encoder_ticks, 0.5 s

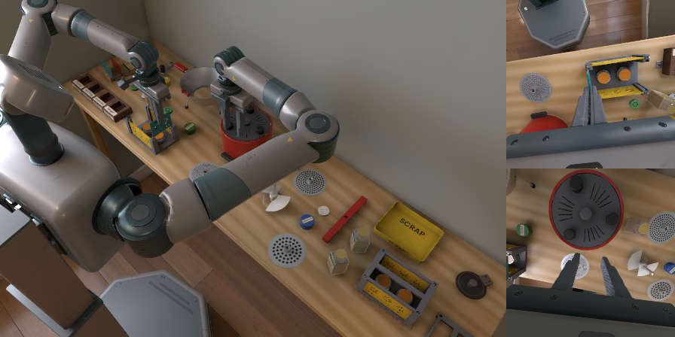R joints 95 29 -88 107 -85 92 -97, 565 -99 181, 0 0 -100, -8 -100 0, 46. L joints 104 39 -105 125 95 -79 -107, 490 161 144, 0 -1 -100, 18 98 0, 2. Torso joints 723. Base. Camera -163 -663 1117, 52 35 -78, 56 -83 0
3131,2382,1042,3269,1081,3100,943,46,3229,2497,858,3465,3132,1149,832,2,723,0,0,2048

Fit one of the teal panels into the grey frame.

3131,2382,1042,3269,1081,3100,943,46,3176,2494,832,3466,3060,1174,848,0,723,0,0,2048
